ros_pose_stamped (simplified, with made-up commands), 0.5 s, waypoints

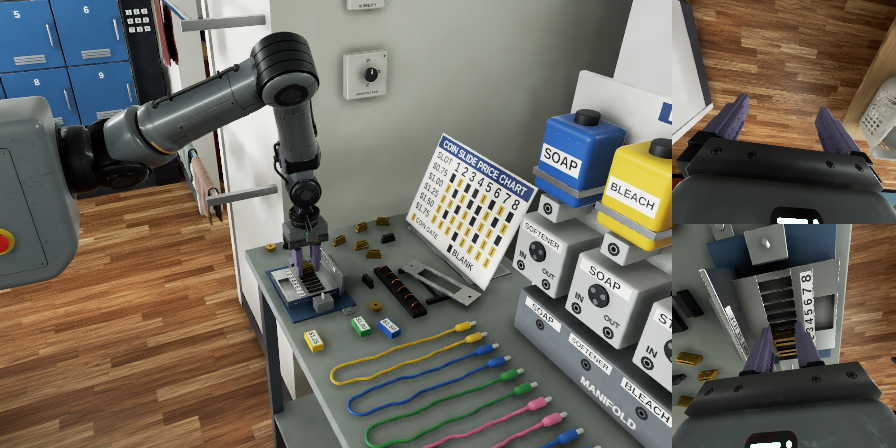R 74 -598 56, -1 0 -100, -4 100 0, 31. L 579 58 34, 0 0 -100, 0 100 0, 94. Base. Camera -916 -289 786, 80 -31 -51, -37 -93 -1
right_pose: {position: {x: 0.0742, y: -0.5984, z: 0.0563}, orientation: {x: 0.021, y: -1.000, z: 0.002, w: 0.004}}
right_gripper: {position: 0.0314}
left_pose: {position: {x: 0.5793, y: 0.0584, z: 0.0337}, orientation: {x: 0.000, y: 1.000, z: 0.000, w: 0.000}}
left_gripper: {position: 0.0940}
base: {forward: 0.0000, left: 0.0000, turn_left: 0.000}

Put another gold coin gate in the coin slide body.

right_pose: {position: {x: 0.0740, y: -0.5988, z: 0.0454}, orientation: {x: 0.021, y: -1.000, z: 0.002, w: 0.004}}
right_gripper: {position: 0.0000}
left_pose: {position: {x: 0.5793, y: 0.0583, z: 0.0338}, orientation: {x: 0.000, y: 1.000, z: 0.000, w: 0.000}}
base: {forward: -0.0001, left: 0.0001, turn_left: 0.000}
